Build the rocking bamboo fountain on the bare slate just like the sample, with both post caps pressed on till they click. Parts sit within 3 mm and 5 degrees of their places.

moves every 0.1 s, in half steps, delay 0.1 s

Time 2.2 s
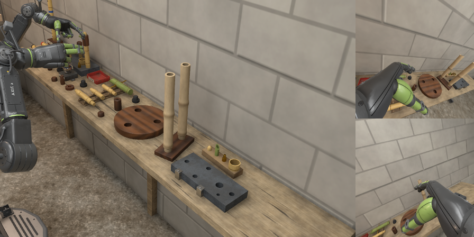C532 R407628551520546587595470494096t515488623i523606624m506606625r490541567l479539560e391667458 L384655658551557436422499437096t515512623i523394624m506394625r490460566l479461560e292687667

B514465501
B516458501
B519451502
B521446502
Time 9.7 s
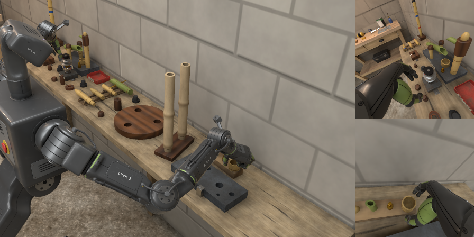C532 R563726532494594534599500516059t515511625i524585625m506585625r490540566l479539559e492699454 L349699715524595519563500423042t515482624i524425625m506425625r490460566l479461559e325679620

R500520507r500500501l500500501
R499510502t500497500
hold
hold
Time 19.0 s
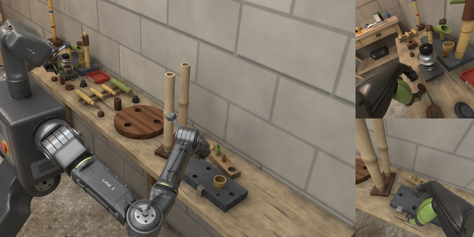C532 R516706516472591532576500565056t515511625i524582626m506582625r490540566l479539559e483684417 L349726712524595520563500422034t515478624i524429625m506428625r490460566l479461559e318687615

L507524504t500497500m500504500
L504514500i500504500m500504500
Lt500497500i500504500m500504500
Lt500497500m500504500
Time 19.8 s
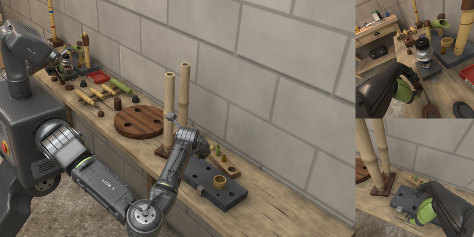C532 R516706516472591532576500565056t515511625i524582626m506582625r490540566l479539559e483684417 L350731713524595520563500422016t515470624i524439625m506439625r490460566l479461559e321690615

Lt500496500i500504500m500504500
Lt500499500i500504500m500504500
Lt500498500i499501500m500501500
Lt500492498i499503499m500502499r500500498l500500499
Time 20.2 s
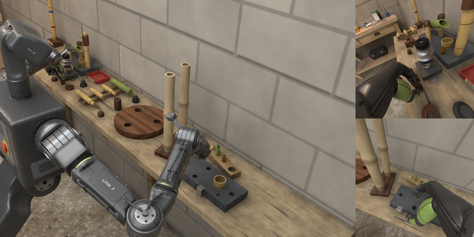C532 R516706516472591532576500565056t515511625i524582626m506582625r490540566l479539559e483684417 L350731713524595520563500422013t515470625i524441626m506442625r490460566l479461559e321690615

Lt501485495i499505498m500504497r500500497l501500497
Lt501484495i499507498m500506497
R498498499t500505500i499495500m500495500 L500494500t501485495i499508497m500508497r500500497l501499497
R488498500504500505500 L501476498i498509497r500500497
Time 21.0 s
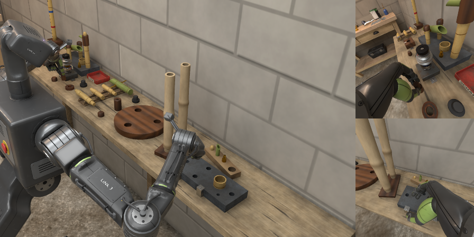C532 R509706519464584540577502564046t515516625i524577626m506577625r490540566l479539559e481683414 L353722711528595515562493422010t515467624i524441625m507442625r491460560l479460554e320687616

R417498542524502530500t500505499i500496499m500497499 L557446439474504473500
R416498548524504530500t500499500i501500500m500500501r500500501 L561458432474504473500
R416498555524504530500t500499500i500501500 L564462427474504473500r499499499l500499499
R419498562524504530500 L566470423475504476500
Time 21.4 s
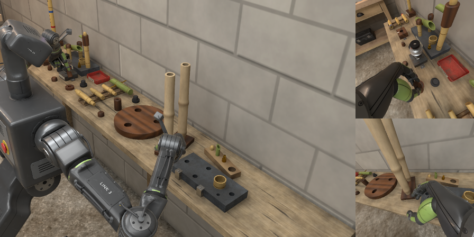C532 R490705529449567554577508563040t515520624i524574625m506575625r490540566l479539559e479688414 L365711697546589497557468424010t515467624i524441625m506442625r491460558l479459552e320685616

R426496566524504530500 L570476421475504476500e501506498
R430496570524504530500 L570480421478504475500m500507497r500499499l500499499e502512497
R435498575524506530500 L568482420478504475500
R440498578524506530500 L568486417477504477500
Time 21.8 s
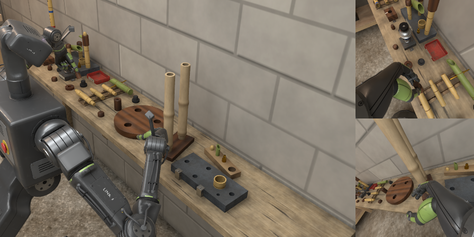C532 R474704544438543565576514563042t515519624i524575625m506575626r490540566l479539559e477704423 L380706680560578482547447430010t515467624i524441625m506442625r490459557l478458551e320687616

R446498580524506530500 L568486417477504477500r500498499e499514495
R453498579525506529500 L568488417478504475500e494508494
R459498581523508528500 L568490417478504475500e491508492
R469500579522508529500 L569494415478504475500e498516492
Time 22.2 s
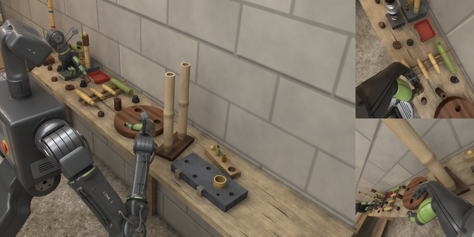C532 R463702562434516574575519563042t515518624i524575625m506575626r490540566l479539559e469723441 L395703662572562468535429439010t515467624i524441625m506442625r490457556l478458551e320690614

R475500578522508529500 L569494415478504478500
R484500570521508527500 L570494413479504476500
R490498559519506523500 L568496412478504475500
R491498543511504516500 L565498413478504475500
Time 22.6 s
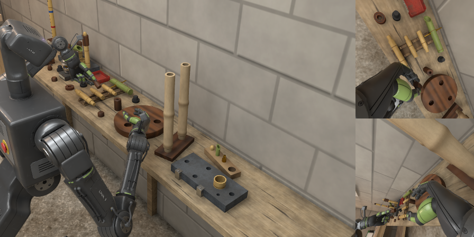C532 R458702579437490577574525563042t515518624i524575625m506575626r490540566l479539559e456734458 L410701644580543458520416450010t515467624i524441625m506442625r490457556l478458551e322696613

R490496529507504509500 L565498413478504475500
R495496513 L565500413478502475500
L565502410478504475500
L564502412479504473500
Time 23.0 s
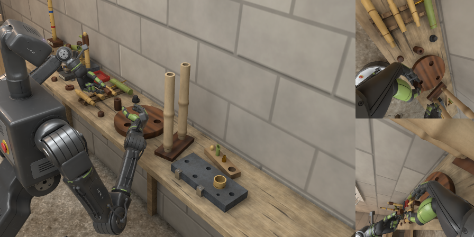C532 R457701585440483578574526563042t515518624i524575625m506575626r490540566l479539559e451736465 L426700622585518450500406467010t515467624i524441625m506442625r490457556l478458551e329710606

R499498497 L563502414477504472500
L556504421478504475500
L546504434482504480500
L537502450491502488500
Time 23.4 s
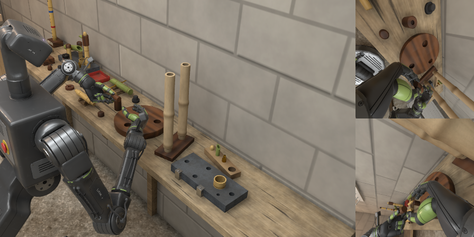C532 R457701585440483578574526562042t515518624i524575625m506575626r490540566l479539559e451736465 L436700607585496447484403481010t515467624i524441625m506442625r490457556l478458551e334718600

L528500465e523518485
L515496483
L506498494500500500500
L499498497
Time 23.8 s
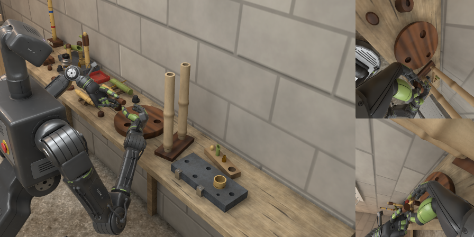C532 R457701585440483578574526562042t515518624i524575625m506575626r490540566l479539559e451736465 L441700601584492447480403483010t515467624i524441625m506442625r490457556l478458551e339723596

hold
hold
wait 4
R489496510497498498500t500503500i500499500m500498499r500500499
R480494523494496494500t500508499i500496499m500495498r500500498l500500499
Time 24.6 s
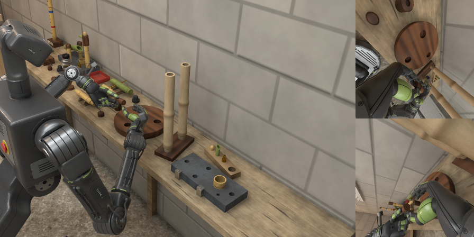C532 R457701585440483578574526562042t515518624i524575625m506575626r490540566l479539559e451736465 L441700601584492447480403484010t515467624i524441625m506442625r490457556l478458551e339723596

R471494534494496494500t500503500i500498500m500498499r500500499l500501500e504496537
R468494535495496497500t500508499i500496500m500496500r500500498l500501498e509494536
R474492529t500497501i500501501m500501501r500500501l500500501e508494530 L501498498
R481492521i500501500e505496524
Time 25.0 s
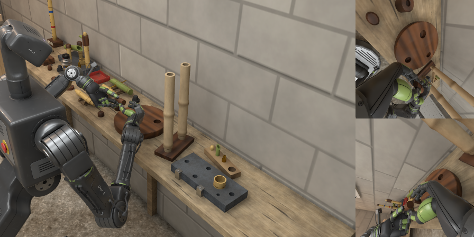C532 R451700592437489577573526563033t515524624i524572625m506572624r490540565l479540559e451735472 L441700602584492447480403484010t515467624i524441625m506442625r490457556l478458551e339723596

R489496510e507496511
Rm500501500e511496502
Rt500499500
hold
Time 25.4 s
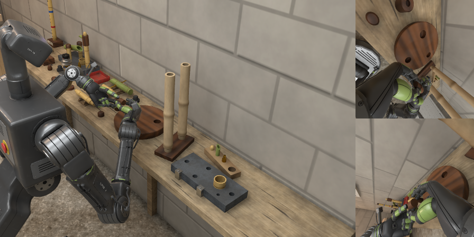C532 R448700595437489577572526564037t515521625i524573625m506573625r490540566l479539560e453735475 L441700602584492447480403484010t515467624i524441625m506442625r490457556l478458551e339723596

hold
Rt500506500i500496500m500495500
hold
Ri500496500m500495500
Rt500505500i500496500m500495500
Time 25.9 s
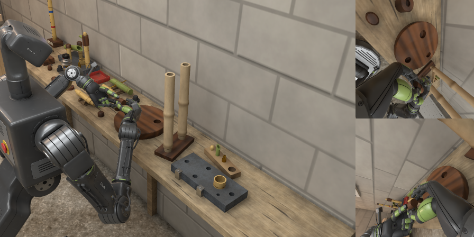C532 R448700595437489577572526564029t515526625i524570625m506569625r490540566l479539560e453735475 L441700602584492447480403484010t515467624i524441625m506442625r490457556l478458551e339723596

Rt500505500i500496500m500495500
Rt500505500i500496500m500495500
Rt500505500i500496500m500495500
Rt500499500i500496500m500501500
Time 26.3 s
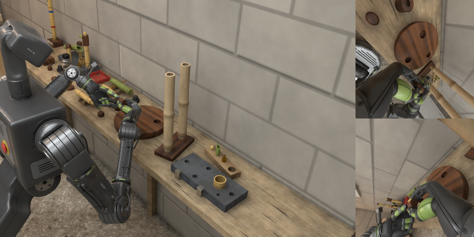C532 R448700595437489577572526564021t515530625i524566625m506564625r490540566l479539560e453735475 L441700602584492447480403484010t515467624i524441625m506442625r490457556l478458551e339723596

Ri500495500
Rt500507498i500499500m500497499
Rt501514496i499498499m500493498r500500498l500500498
Rt501513497r500500497l501500497
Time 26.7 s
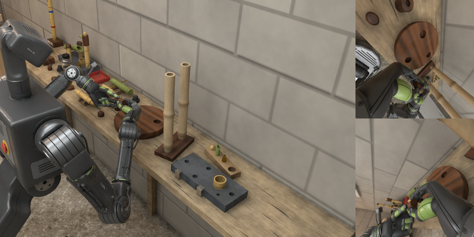C532 R448700595437489577572526564020t515529625i524563626m506564625r490540566l479539560e453735475 L441700602584492447480403484010t515467624i524441625m506442625r490457556l478458551e339723596

Rt501512497i499496498
Ri499495498m500493498r500500497l501501497
Rt501512497r500500497
Rl500500498
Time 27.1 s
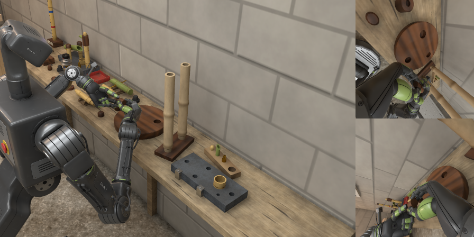C532 R448700595437489577572526564018t515532624i524564625m506564626r491540563l479539557e453735475 L441700602584492447480403484010t516467624i524441625m506442625r490457556l478458551e339723596

Rt501513496m499493497r500500497l500500498
Ri499495499l500500498
Rr499501497l500501498
Rl500501498 Lt500489497i499506498m500506497
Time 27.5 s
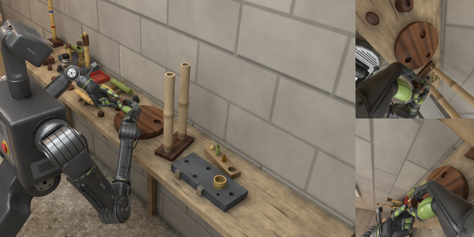C532 R448700595437489577572526564017t515532624i523564625m506563625r490540559l479540553e453735475 L441700602584492447480403484010t516467624i524441625m506442625r490457556l478458551e339723596

Ri499494498 Lt500496499i500502499m500502499
Lt500501500i500499500m500499500
Rr500501499l500501499 Lt500503500i500497500m500496500
L496498500t500505500i500495500m500495500
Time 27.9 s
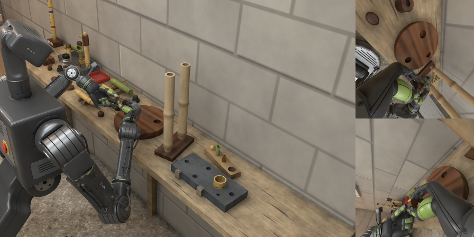C532 R448700595437489577572526564017t515532624i523564625m506563625r490541557l479541552e453735475 L441700602584492447480403484013t516469624i524440626m506441625r490457556l478458551e339723596

L482498508t500516500i501484500m500482500r500502504l500502503
R501498494t500513496r500502499 L466500517t500512500i500486500m500486500r500501503l501503505
R512498479499500497500 L454502526t500507500i500491500r500502507l500501503
R521498461498500496500 L452502530503500499500i499498500r500501504l501501505
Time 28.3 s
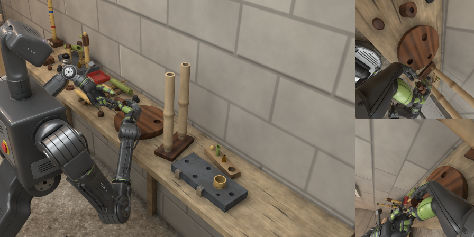C532 R449700594437489577572526564017t515532624i523564625m506563625r490542556l478542551e453735475 L436701605584492447480403484041t515482624i524425626m506426625r490458559l478460554e336722596

R520488442491500488500 L466502526512504500500r500500504
R513474427483498478500 L481500524523508500500r500500502l501501504
R509464422477498472500m500492497 L489498531532510500500r500500502l500500502
R509460422475498471500t501515495i500493498 L490500536537512501500
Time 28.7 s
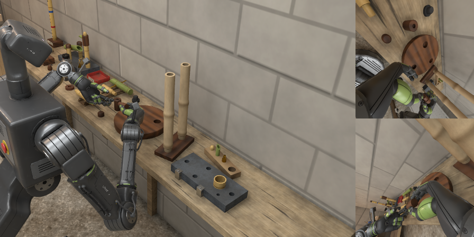C532 R452697581436504577575524561017t515532624i523564625m506563625r490543556l478542551e460732466 L430702611582498443479406473042t515482624i523425626m506425625r490459564l479461559e330720597

R514462425475498471500t501516495m500491496 L491502539537512501500r500501501
R520464426475496471500i499493498 L492502542535512500500r500501501
R529470431475496471500 L492502544535510500500
R537474434473496470500 L493502547537510501500
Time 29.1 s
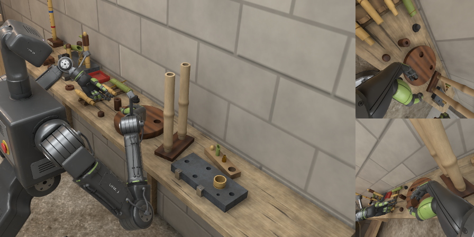C532 R456691566439531573579519558017t515532624i524563625m506563625r490543556l478542551e473723459 L428703620577514437476416451042t515482624i523425626m506425625r490460565l479461559e329715601

R546478439472496472500e565422462 L493500547537510501500
R552484443474494473500 L493502547535512500500
R559490447475494471500 L494502550535512500500
R563498452473494470500 L493504551537510501500
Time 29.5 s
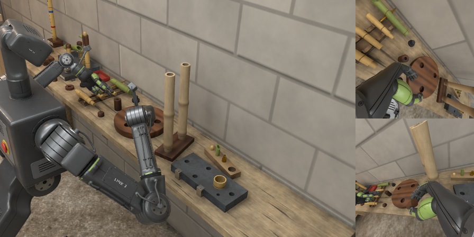C532 R466688553446556562581514558017t515532624i524563625m506563625r490543556l478542551e486708451 L426705631571531437470431433042t515482624i523425626m506425625r490460566l479461559e329711605

R571504458473494470500 L493502551537510501500
R577510464474494473500 L493504551537512501500
R580518471474494473500 L491502550535512500500
R585526474475494471500 L492502553537510501500
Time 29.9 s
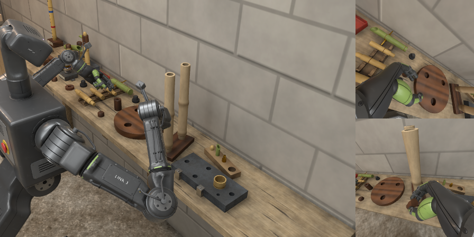C532 R485691543460580545580508559017t515532624i524563625m506563625r490543556l478542551e492695443 L424707644565549442463454419042t516482624i523425626m506425625r490460566l479461559e330707609

R587534482475494471500 L492504553537510501500
R586542488475494471500 L491504550535510500500
R586554495475492471500 L491504550535510500500
R581562501477492472500 L491504550537512501500
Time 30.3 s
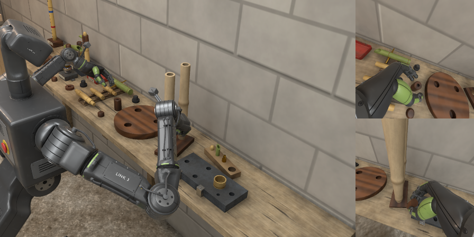C532 R502700540474592529579503562017t515532624i524563625m506563625r490543556l478542551e493692442 L423708654561562451457473414042t516482624i523425626m506425625r490460566l479461559e331705610

R565568504479494476500 L491504550537512501500
R547568507483496481500 L492502549535510500500
R526556506491498488500 L491504546535510500500
R511540502497498494500 L491504546538512499500
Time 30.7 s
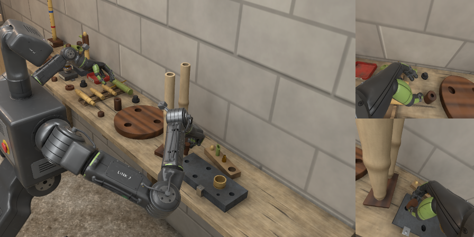C532 R516715540487598514576501565017t515532624i524563625m506563625r490543556l478542551e493694446 L421710666558573463450496414042t516482624i523425626m506425625r490460566l479461559e332704612

R501520498 L491504546538512499500
R499506497 L491504543537510501500
L493504540535510500500
L494504538535512500500
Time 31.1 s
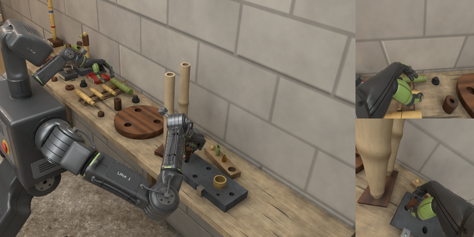C532 R517719540489598513576500565017t515532624i524563625m506563625r490543556l478542551e492695445 L419712677555581479442519420042t516482624i523425626m506425625r490460566l479461559e334704612

R498498499 L493504535537512501500
L493502531537510501500
L495500525532510500500
L494500518528508500500
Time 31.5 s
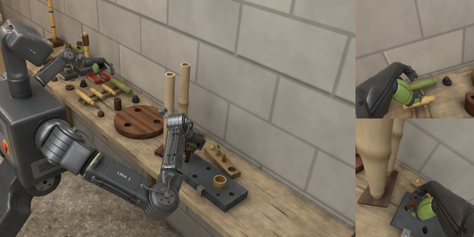C532 R517719541489598514576499565017t515532624i524563625m506563625r490543556l478542551e492695445 L418713685554584496436538433042t516482624i523425626m506425625r490460566l479461559e336704612

L497500510522506499500
L498500503514504499500
L499498502509502501500
hold
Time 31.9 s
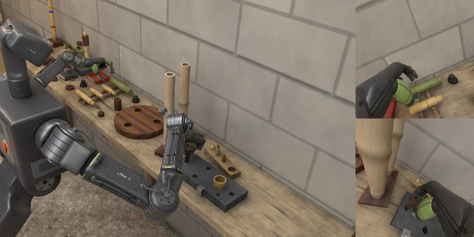C532 R516719541489598514576499565017t515532624i524563625m506563625r490543556l478542551e492696445 L418714688554584506434547442042t516482624i523425626m506425625r490460566l479461559e336705612

L499498497
hold
Rt500515495
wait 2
R501500498
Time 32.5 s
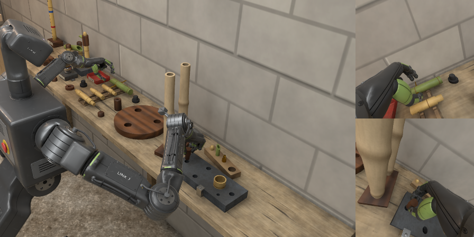C532 R516719541489598514576499565017t515532624i524563625m506563625r490543556l478542551e492695445 L418714688554584506433548442042t516482624i523425626m506425625r490460566l479461559e336706611

R501504498498500499500
R499508497
R499508497498500496500
R500508496
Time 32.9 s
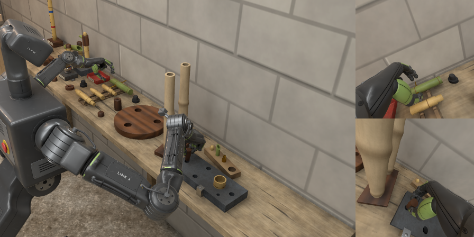C532 R517720541490599512576500565017t515532624i524563625m506563625r490543556l478542551e492696446 L418714688554584506433547442042t516482624i523425626m506425625r490460566l479461559e336706611

R499508497498500499500
R500508496498500499500
R501508498498500496500
R502510497
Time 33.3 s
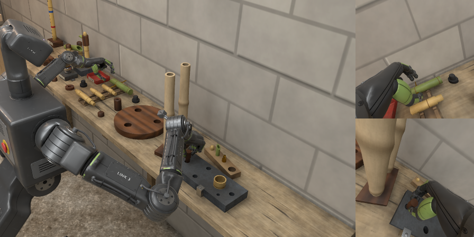C532 R517722540491599511576499565017t515532624i524563625m506563625r490543556l478542551e492696446 L418714688554584506433547442042t516482624i523425626m506425625r490460566l479461559e336706612

R499498497500500500500
hold
hold
hold
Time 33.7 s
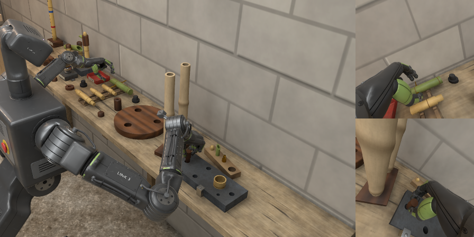C532 R517722540492599511576499565017t515532624i524563625m506563625r490543556l478542551e492696446 L418714688554584506433547442042t516482624i523425626m506425625r490460566l479461559e336706612

hold
hold
R499494497498500499500
R501492498
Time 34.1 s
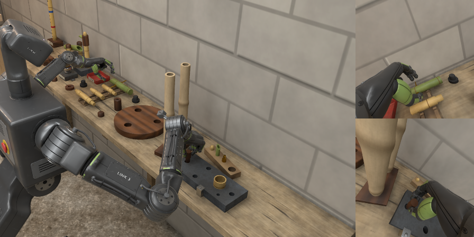C532 R517722540492599511576499565017t515532624i524563625m506563625r490543556l478542551e492696446 L418714688554584506433547442042t516482624i523425626m506425625r490460566l479461559e336706611

R501492498
hold
hold
hold
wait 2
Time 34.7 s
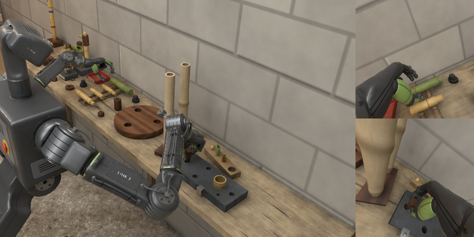C532 R517721540492599510576499565017t515532624i524563625m506563625r490543556l478542551e492696446 L418714688554584506433547442042t516482624i523425626m506425625r490460566l479461559e336706612

hold
R497498498502500501500
R493498500504500500500
R493498500507500500500
R496500500
R498504499
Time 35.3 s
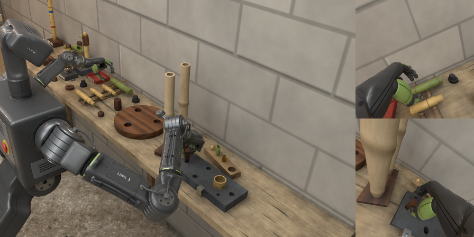C532 R516721541492599513576497565017t515532624i524563625m506563625r490543556l478542551e492696445 L418714688554584506433547442042t516482624i523425626m506425625r490460566l479461559e336706612

R500506500
R501508498
R499510497
R499510497
